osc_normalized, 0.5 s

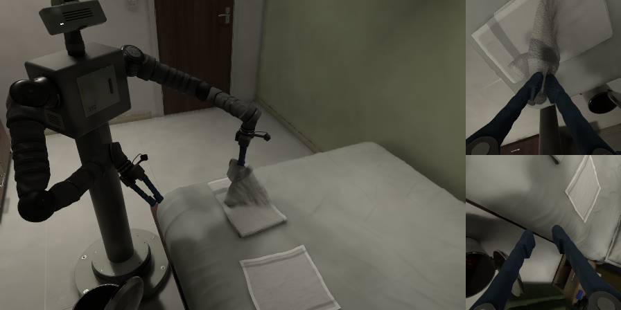R 402 -82 809, 67 11 -74, 73 8 67, 30. L 587 306 829, -9 -5 -100, 24 -97 2, 3. Camera 1096 -800 1717, -37 73 -57, 88 47 4

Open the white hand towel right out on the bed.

[0.184, 0.612, 0.059, -0.477, -0.448, 0.654, 0.51, 0.057, -0.121, 0.053, 0.004, 0.068, 0.222, 1.00]
